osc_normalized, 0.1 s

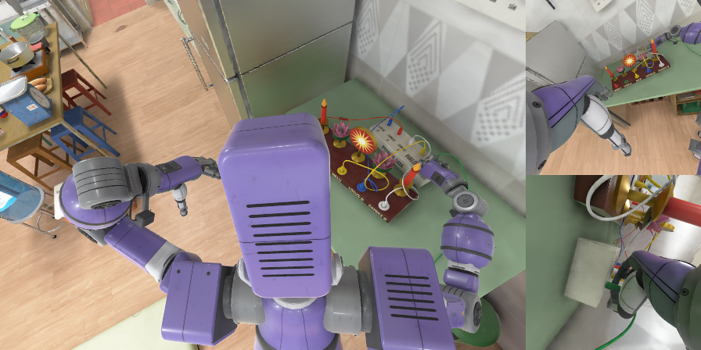R 568 -475 76, 85 -41 -34, 44 90 2, 1, tips 16 35 105, 19 57 108, 6 45 62, -10 44 55. L 266 219 429, 0 -1 -100, -82 57 -1, 96, tips 15 12 123, 21 -106 124, 4 -106 125, -13 -107 122. Base. Camera 28 -32 924, 49 19 -85, 8 -98 -17

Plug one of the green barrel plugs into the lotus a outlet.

[0.000, 0.000, 0.022, -0.007, 0.005, -0.004, 0.99, 0.000, 0.000, 0.000, 0.000, 0.000, 0.000, 0.000, 0.000, 0.000, 0.000, 0.000, 0.000, 0.000, 0.000, 0.000, 0.000, 0.000, 0.000, -1.00, 0.000, 0.000, 0.000, 0.000, 0.000, 0.000, 0.000, 0.000, 0.000, 0.000, 0.000, 0.000, 0.000, 0.000, 0.000]
